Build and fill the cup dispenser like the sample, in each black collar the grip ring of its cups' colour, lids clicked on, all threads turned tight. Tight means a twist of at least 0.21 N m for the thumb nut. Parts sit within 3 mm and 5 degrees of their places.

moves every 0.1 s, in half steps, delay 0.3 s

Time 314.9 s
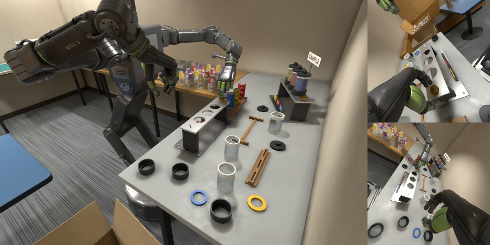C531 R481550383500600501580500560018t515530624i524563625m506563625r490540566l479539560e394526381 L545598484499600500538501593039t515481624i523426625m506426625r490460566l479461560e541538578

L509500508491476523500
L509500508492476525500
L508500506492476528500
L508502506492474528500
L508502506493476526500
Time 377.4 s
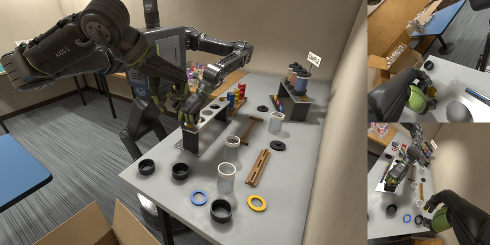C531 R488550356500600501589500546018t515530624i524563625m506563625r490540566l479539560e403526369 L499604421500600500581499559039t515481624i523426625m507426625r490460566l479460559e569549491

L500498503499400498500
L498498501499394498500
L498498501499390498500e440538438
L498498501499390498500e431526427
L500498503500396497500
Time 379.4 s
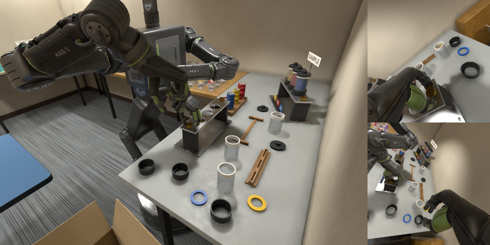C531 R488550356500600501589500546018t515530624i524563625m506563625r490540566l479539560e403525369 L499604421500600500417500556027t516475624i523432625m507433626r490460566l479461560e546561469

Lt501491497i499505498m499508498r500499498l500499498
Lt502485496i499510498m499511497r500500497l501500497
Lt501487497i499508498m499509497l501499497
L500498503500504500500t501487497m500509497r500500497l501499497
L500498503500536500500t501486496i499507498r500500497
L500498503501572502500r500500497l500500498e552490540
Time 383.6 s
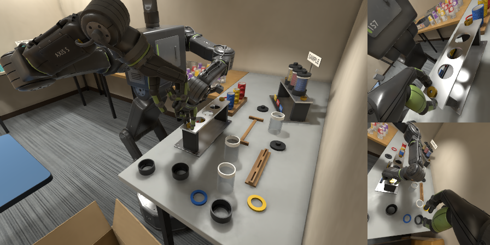C531 R488550356500600501589500546018t515530624i524563625m506563625r490540566l479539560e403526369 L499604421500600500540500408040t515481624i523426625m507426626r490459561l478460555e540549461

L500498503500390500500r500500502
L497496503498392501500r500500502l501500501e563498570
L498498501498396501500
L500498503498402501500r500501501l501501501
L500498503498410501500
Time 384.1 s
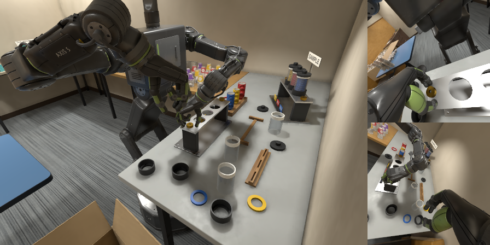C531 R488550356500600501589500546018t515530624i524563625m506563625r490540566l479539560e403526369 L499604421501600501600499490040t515481624i523426625m507426626r490459565l478460559e562553481

L498498504498416501500e520492530
L498498504500420500500e509514521
L498498504500418500500e498534510
L500498503500412500500
L501498502500406500500
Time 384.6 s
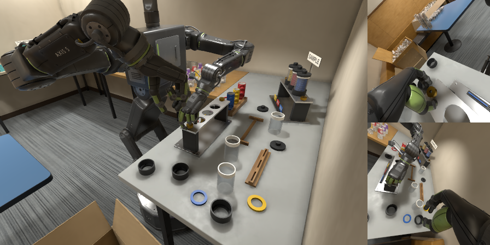C531 R488550356500600501589500546018t515530624i524563625m506563625r490540566l479539560e403525369 L499604421501600500578500563040t515481624i523426625m507426626r490460566l479461560e569549491

L500498500499400498500
L498500501499394498500
L498500501499390498500
L500498503499392498500
L500498503500404497500e423534442
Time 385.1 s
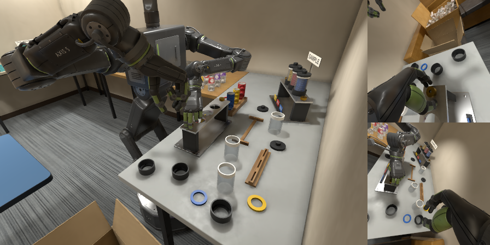C531 R488550356500600501589500546018t515530624i524563625m506563625r490540566l479539560e403526369 L499604421500600501506499600040t515481624i523426625m507426626r490460566l479461560e565559489

L498498504502418499500e445476437
L498498504502442499500e471438443
L503498503502474499500
hold
hold
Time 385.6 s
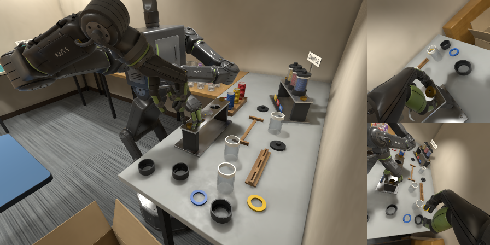C531 R488550356500600501589500546018t515530624i524563625m506563625r490540566l479539560e403525369 L498604420499600499421500562040t515481624i523426625m507426626r490460566l479461560e547562470

hold
hold
Lt500499500i500501500m500502500
Lt500495500i500505500m500506500
hold
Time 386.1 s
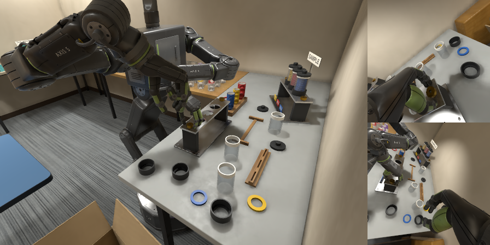C531 R488550357500600500589500546018t515530624i524563625m506563625r490540566l479539560e403525369 L499604421500600500418500557040t515481624i523426625m507426626r490460566l479461560e547561470

Lt500495500i500505500m500506500
Lt500496500i500505500m500506500
Lt500496500i500505500m500506500
Lt500496500i500505500m500501499
Lt500499500i500501500m499503499
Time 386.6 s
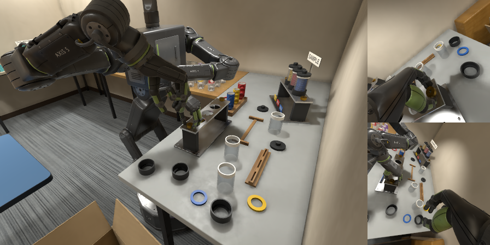C531 R488550356500600501589500546018t515530624i524563625m506563625r490540566l479539560e403525369 L499604421500600500418500557029t515476624i523431625m507432626r490460566l479461560e547561470

Lt500492498i500504499m499506498r500500499l500500499
Lt501485496i499507498m499510497r500500497l500500497
Lt501486496m500509497l501500497
L500498503500524500500t501486497i499508498m500510497r500500497
L500498503500562500500r500500497l501499497
L500498503500590500500t501486496e563494554
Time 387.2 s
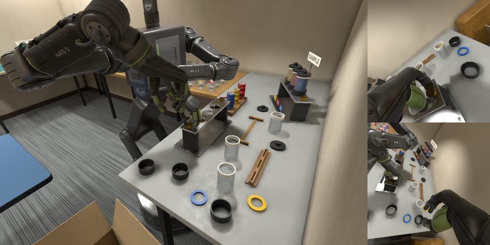C531 R488550356500600501589500546018t515530624i524563625m506563625r490540566l479539560e403526369 L499604421500600500418500557022t515472624i524435626m506435626r490460564l479461558e547561470

L500498503500604500500t501484496r500500497e564508571
L500498503500608500500t501483495i499508498m500510496r500500497l500500498
L500498503498608501500t500481494i498509497l500500498
L500498503498602501500t500480494i498510497m500511496r500499497l500500498
L500496503498596501500l500499498
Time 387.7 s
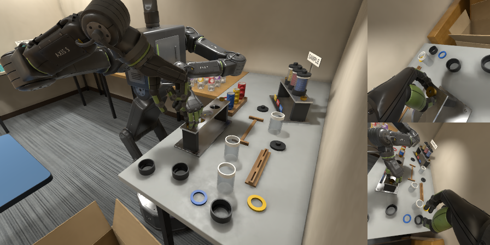C531 R488550356500600501589500546018t515530624i524563625m506563625r490540566l479539560e403525369 L499604421500600501474499596022t516472624i524435625m506436626r490460560l479460555e562558484

L498496501501588502500m500511495
L498496501501580502500r499499499
L498496501498576501500
L500496503498576501500t499480494r499498499l500499499
L500496503500580500500e480528475
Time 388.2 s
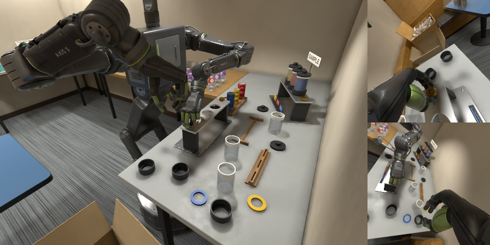C531 R488550356500600501589500546018t515530624i524563625m506563625r490540566l479539560e403526369 L499604421501600501559499581021t516472624i523435625m507436626r491459557l479459552e569548491

L500496503500592500500
L500496503500602500500
L500496503500608500500
L498496504500610500500
L498496504500610500500e424486420
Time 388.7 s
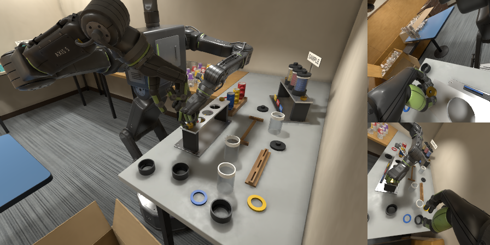C531 R488550356500600501589500546018t515530624i524563625m506563625r490540566l479539560e403525369 L499604421500600500599500516021t516472624i524435625m507436626r490458556l478458551e563553483

L498496504500610500500
L498496504500610497500
L497496503500598497500e425480448
L497496503500560497500
hold
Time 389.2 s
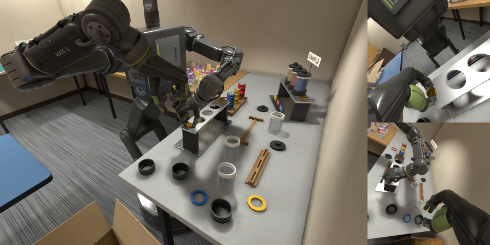C531 R488550356500600501589500546018t515530624i524563625m506563625r490540566l479539560e403525369 L499604421499600500566500425021t516472625i524435625m507436626r490457556l478458551e544550464

hold
L498496504500502500500
hold
Lt497480493m499510496
Lt498486496i499507498m499507498
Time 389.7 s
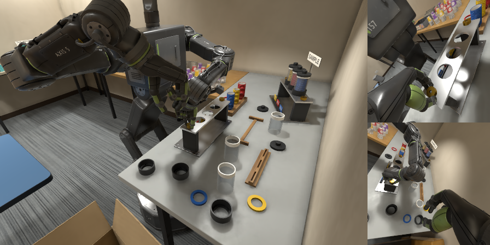C531 R488550356500600501589500546018t515530624i524563625m506563625r490540566l479539560e403525369 L499604421500600500535500406021t517472625i524435626m507436626r490457556l478458551e539549461

Lt499496499i500502499m500502499
Lt500501500i500499500m501499500
Lt500503500i500497500m501497500
Lt500505500i500495500m500493500
Lt499508500i499491500m500490500r500502503l500501501
L503498503t498506500i500493500r500502506l501502505
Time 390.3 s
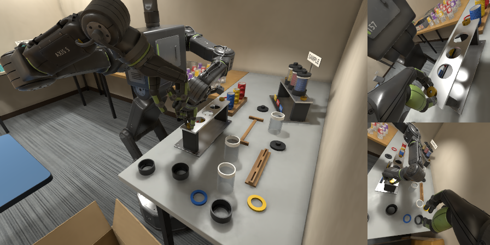C531 R488550356500600501589500546018t515530624i524563625m506563625r490540566l479539560e403525369 L499604421499600500534501406026t517475625i524433626m507435626r490457556l478458551e539549461

Lt498503500i500496500m500496499r500501505l500502504
Lt499500500r500500503l501501506
Li500501500m499501500r500500502
L500498503499490498500t500499500r500500502l501500504
L500498503499454498500r500500502l500500502
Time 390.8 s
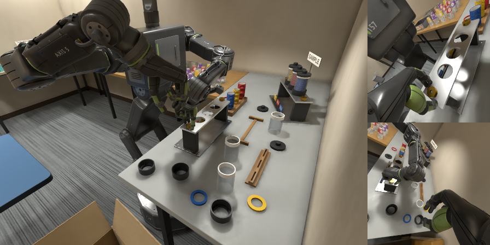C531 R488550356500600501589500546018t515530624i524563625m506563625r490540566l479539560e403525369 L499604421500600500534500406041t515482625i524425626m507425625r490459561l478460555e539549461

L501498504500420500500r500500502e552510535
L501498504500402500500r500500502
L503498503500400500500r500500502
L500498503498400501500
L500498503498402501500e562506565
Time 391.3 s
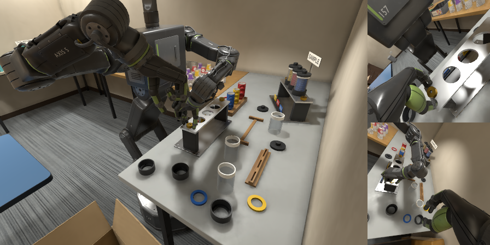C531 R488550356500600501589500546018t515530624i524563625m506563625r490540566l479539560e403525369 L499604421501600500569500427039t515481625i524426626m506426626r490459564l478461559e545550465

L500496503498402501500
L500496503498402501500
L500498503498406501500
L500498503498414501500e531470537
L498498501500420500500
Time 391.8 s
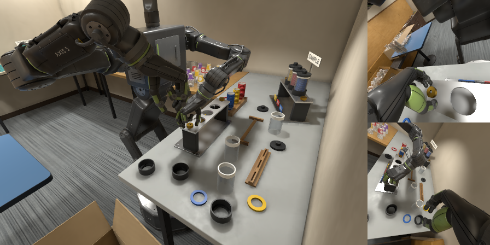C531 R488550356500600501589500546018t515530624i524563625m506563625r490540566l479539560e403525369 L499604421501600500598499521039t515481625i524426626m506426626r490459566l478461559e565552485

L497496503501426502500
L498498504500424500500
L501500504500420500500
L500498503498412501500
L498498501498406501500
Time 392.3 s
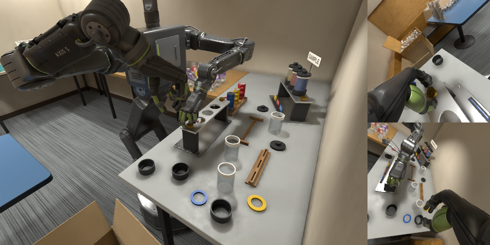C531 R488550356500600501589500546018t515530624i524563625m506563625r490540566l479539560e403525369 L499604421501600501558499582039t515481625i524426626m506426626r490459566l478461559e570547491

L500498500499402498500
L500498500499400498500
L498500501499400498500e428556438
L498500504502410499500
L498498504502444499500
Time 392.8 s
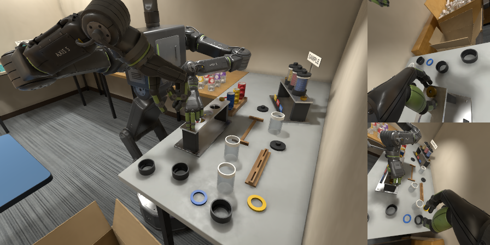C531 R488550356500600501589500546018t515530624i524563625m506563625r490540566l479539560e403525369 L499604421500600500484500599039t515481625i524426626m506426626r490459566l478461559e564556486

hold
L501500504502496499500
hold
hold
hold
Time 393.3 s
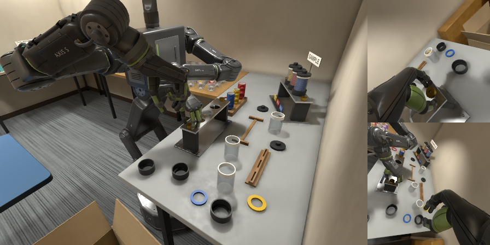C531 R488550356500600501589500546018t515530624i524563625m506563625r490540566l479539560e403526369 L499604420500600500437500578039t515481625i524426626m506426626r490459566l478461559e551565475

Lt500494500i500506500m500506500
hold
Li500506500m500506500
Lt500495500i500506500m500506500
Lt500495500i500506500m500506500
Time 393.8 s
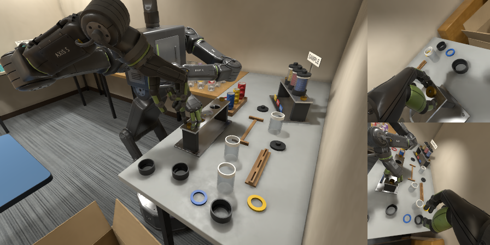C531 R488550356500600501589500546018t515530624i524563625m506563625r490540566l479539560e403526369 L499604421500600500437500577031t515477625i524431626m506430626r490459566l478461559e551565475

Lt500495500i500501500m500501500
Lt500492498i499505499m500505498
Lt502478492i498511496m500511494r500500498l501500498
L500498503t503466486i497518494m499518492r500500497
Lt503465485i497519493m499519491l501500497
Lt503465485i497520493m499519492r500500497
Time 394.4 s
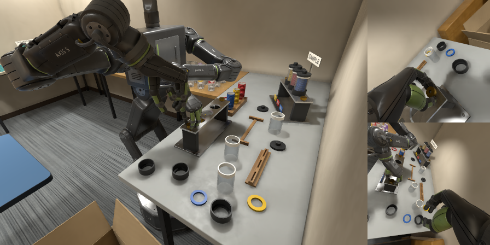C531 R488550356500600501589500546018t515530624i524563625m506563625r490540566l479539560e403526369 L499604421500600500437500577023t516472625i524434626m506434626r490459565l479461559e551565475

Lr500500497l500500498
L500496503500510500500l500500498
L500496503500544500500r500500497l500499498
L500496503500578500500e558468545
L501496502498594501500i498519493r500499497l500499498
L501496502498598501500e561456558
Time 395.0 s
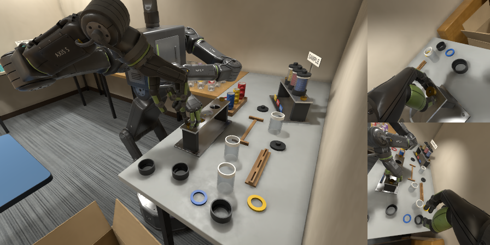C531 R488550356500600501589500546018t515530624i524563625m506563625r490540566l479539560e403526369 L499604421500600500439500579021t516471624i523435626m505435625r490460561l479460555e552565476

L500496503500598500500
L500496500500594500500t502465484m501517492r500499498l500499498
L500496500500586503500
L500494500500580503500
L498494501498576501500
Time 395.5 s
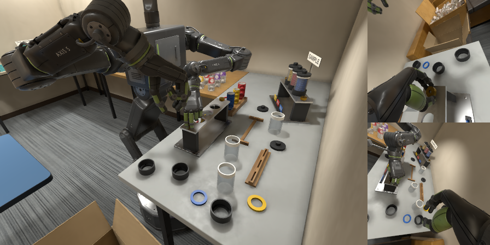C531 R488550357500600500589500546018t515530624i524563625m506563625r490540566l479539560e403526369 L499604421501600501517499599020t516471624i524436626m505436625r490459558l478459553e567555489

L498494501498572501500
L498494501500576500500
L498496501500580500500
L498496501501588502500
L498496504501596502500
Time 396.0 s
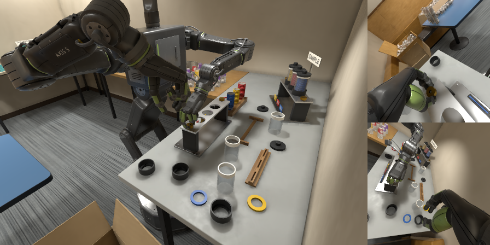C531 R488550356500600501589500546018t515530624i524563625m506563625r490540566l479539560e403526369 L499604421501600500583499556021t516472624i525436626m507436625r490458556l478458551e568548489

L498496504500600500500
L498494504500590500500
L496494508503556500500t495466485i497521492m499515493r499499500e461490457
Le483490480
L499494508
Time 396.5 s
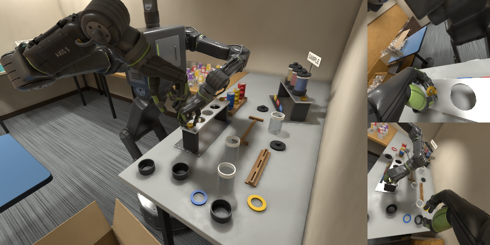C531 R488550356500600501589500546018t515530624i524563625m506563625r490540566l479539560e403526369 L499604420500600499599500484020t521471624i524435626m506437625r490458556l478458551e559552478

Lt492466485
Lt495475491i497514495m500510495
Lt498493498i499504499m500503499
Lt501501500i500499500m500499500
Lt501503500i500497500m501496500
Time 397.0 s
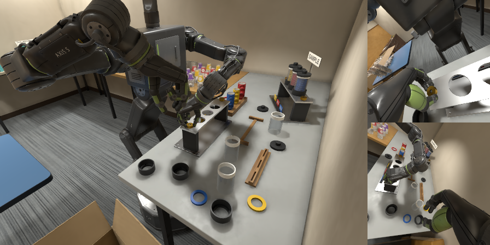C531 R488550356500600500589500546018t515530624i524563625m506563625r490540566l479539560e403526369 L499604420500600500592500461019t521471624i525435626m505438625r489457556l478458551e555552473

Lt500505500i500495500m501494500
Lt496509500i499491500m501488500r500502504l500501501
Lt494508500i499493500m501490500r500501504l501502505
Lt494504500i499496500m501494500r501502507l500502504
Lm501499500l500500504
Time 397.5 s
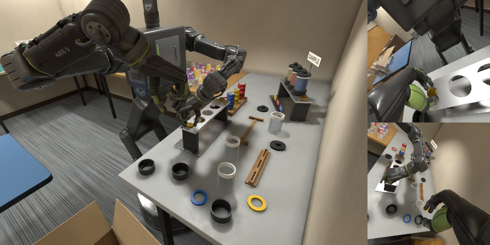C531 R488550356500600501589500546018t515530624i524563625m506563625r490540566l479539560e403526369 L499604421500600500592500461028t522476624i525431626m505433625r489457556l478458551e555551473

Lt498499500i500501500r500501505l501501504
L500498503500498500500m500501500r500500502l501501504
L500498503499486498500r500500502
L500498503499478498500
hold
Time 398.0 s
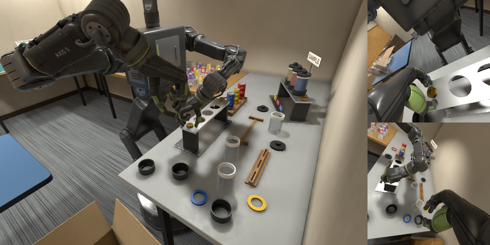C531 R488550356500600501589500546018t515530624i524563625m506563625r490540566l479539560e403526369 L499604421500600500592500461041t516481624i524425626m506425625r490460564l478460556e555551473

L500500503
L500500503500498500500
hold
hold
hold
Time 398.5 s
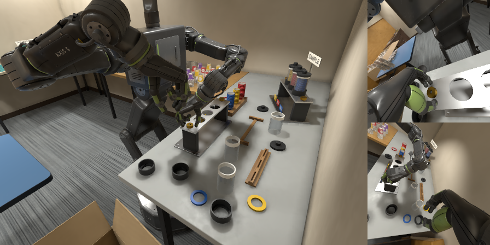C531 R488550356500600501589500546018t515530624i524563625m506563625r490540566l479539560e403526369 L499604421500600500595500470039t516481624i524426626m506426625r490460566l479461559e557552475

hold
L500500503t499495500i500506500m500505500
hold
L500500503i500506500m500505500
Lt500496500i500507500m500505500
Lt500496500i500506500m500505500
L500498503500504500500t500496500i500507500m500505500
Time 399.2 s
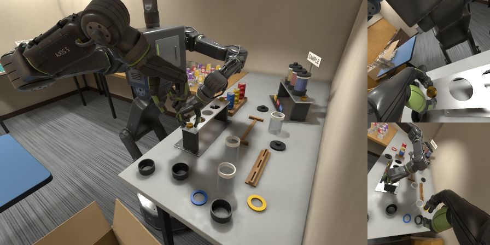C531 R488550356500600501589500546018t515530624i524563625m506563625r490540566l479539560e403526369 L499604420500600500596500471031t515477624i524431626m506430625r490460566l479461559e557552475

L500498503500520500500t500501500i499501499m500505500
L500498503500538500500t501492498i499507498m500503499
L500498503500546500500t502476492i497514495m500510495r500499498l500499498
L501498504500548500500t503469489i497518494m499512494r500500497l501500497
L501498504500548500500t502469488i497519493m499512494l501500497e464488470
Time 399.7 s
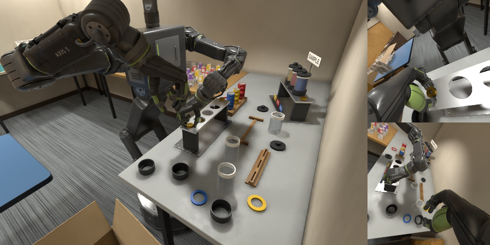C531 R488550356500600501589500546018t515530624i524563625m506563625r490540566l479539560e403526369 L499604421500600500592500461025t515475625i524435626m506436626r490460566l479461559e556552474

L501498504500548500500t502466486i497522492m499513494r500500497l501499498
L501496504500548500500t501464484i497524491m500515493r500500497l500500498
L499496506499548498500t499463483i496525490m501515493l500500498
L499496506499550498500r500500497l500500498
L502496506500546500500t495463483l500499498e465482474
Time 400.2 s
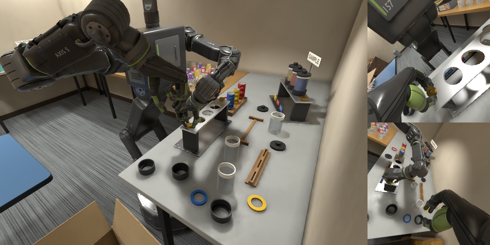C531 R488550356500600501589500546018t515530624i524563625m506563625r490540566l479539560e403525369 L499604420499600500563501423019t520471624i525435626m504439624r490460562l479460555e545550465

L504496505502530499500
Lt491463482m501512493r500499498l500499498
hold
L505496506t489463482r499499498
Lt488464482l500499499
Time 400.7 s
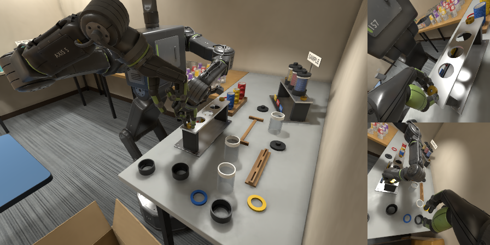C531 R488550356500600501589500546018t515530624i524563625m506563625r490540566l479539560e403526369 L498605420499600501537501407018t525471624i525435626m505440624r491459559l479460553e539548460

Lt494472489i496520493m501509495
Lt496490497i499507498m500503498r501500500
Lt500501500i500499500m500499500r501500501l500501501
Lt500503500i500497500m500497500
Lt500504500i500495500m500495500
L503498503499500498500t495510500i500490499m501488500r500501502l501502502
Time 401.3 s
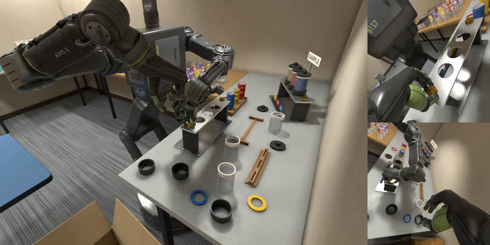C531 R488550356500600501589500546018t515530624i524563625m506563625r490540566l479539560e403526369 L498604420499600501537501407020t525472624i525434626m504439624r491459557l478459551e539548460

Lt493508500i499493499m501487500l501502503
Lt492505501i499497500m502491501r499501506l501501505
Li499500500m501498501l500500504
Li500501500
Lt498499500r500500502l500500502
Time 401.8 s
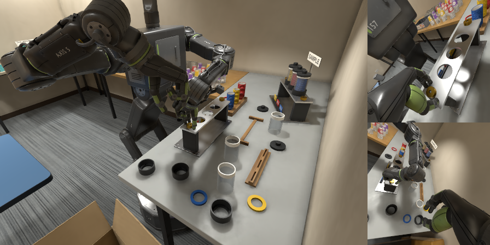C531 R488550356500600501589500546018t515530624i524563625m506563625r490540566l479539560e403526369 L499604421500600500536500407041t520481624i524425625m505426625r491460559l479461554e539547461

Lr500500502
Lr500500502l500500502
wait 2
L500498503500484500500
L500498503500468500500
L500498503500462500500
